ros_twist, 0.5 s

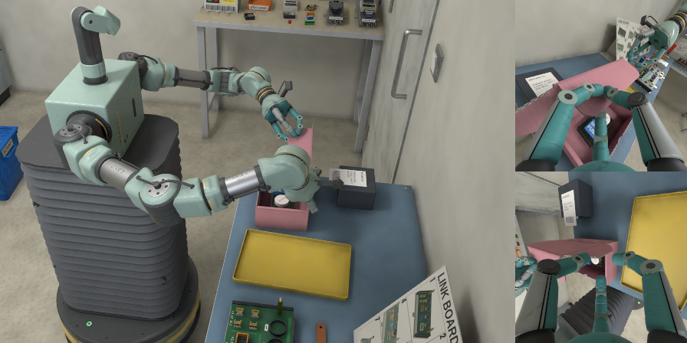R 649 -234 207, 19 58 -79, -49 -64 -59, 38, tips 0 -27 147, 23 14 146, -23 13 146. L 600 11 220, 59 -77 -27, -39 -56 73, 5, tips 0 10 148, 9 1 145, -10 -7 147. Base. Camera 625 -1232 1055, -8 78 -62, 99 12 3

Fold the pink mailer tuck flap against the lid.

right_twist: {linear: {x: 0.001, y: 0.000, z: 0.000}, angular: {x: 0.00, y: 0.00, z: 0.00}}
right_gripper: {position: 0.038}
right_thumb: {thumb_x: 0.000, thumb_y: 0.000, thumb_z: 0.000}
right_index: {index_x: 0.000, index_y: 0.000, index_z: 0.000}
right_middle: {middle_x: 0.000, middle_y: 0.000, middle_z: 0.000}
left_twist: {linear: {x: 0.008, y: 0.002, z: 0.041}, angular: {x: 0.00, y: 0.45, z: 0.00}}
left_gripper: {position: 0.043}
left_thumb: {thumb_x: 0.000, thumb_y: 0.034, thumb_z: -0.002}
left_index: {index_x: 0.043, index_y: -0.031, index_z: 0.001}
left_middle: {middle_x: -0.025, middle_y: -0.014, middle_z: 0.000}
cmd_vel: {linear: {x: 0.000, y: 0.000}, angular: {z: 0.000}}
